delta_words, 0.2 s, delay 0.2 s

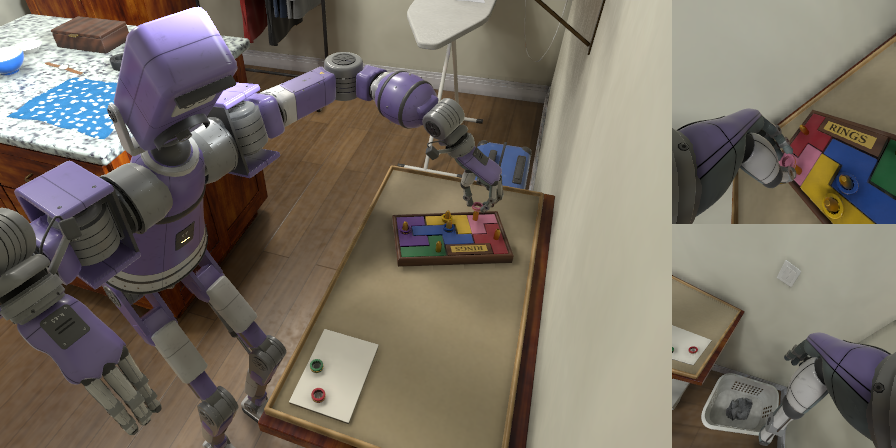R -297 556 339, 0 100 0, 81 0 -59, 96, tips 15 -12 123, 21 106 124, 4 106 125, -13 107 122. L 295 773 919, 0 100 0, -91 0 42, 18, tips 15 -30 125, 25 -63 126, 6 -63 125, -10 -42 56. Base. Camera 854, -3 67 74, 100 5 0

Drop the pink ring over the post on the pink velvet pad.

L down 12 away 1 close 15t501489497i499507498m500505498r500500500 B500500500
